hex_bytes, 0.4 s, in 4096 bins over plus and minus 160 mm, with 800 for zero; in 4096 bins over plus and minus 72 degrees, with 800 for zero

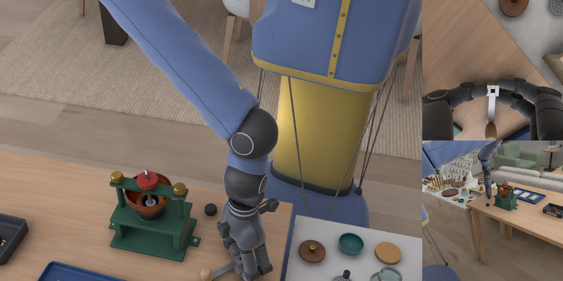R 59 922 633, 0 100 1, 49 0 -87, 15, tips 0 -19 157, 15 19 159, -15 18 160. Camera 925, 0 67 74, 100 0 0

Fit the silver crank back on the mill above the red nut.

7F57EA4CC7FD8037BFFE7800800800800800800800800800
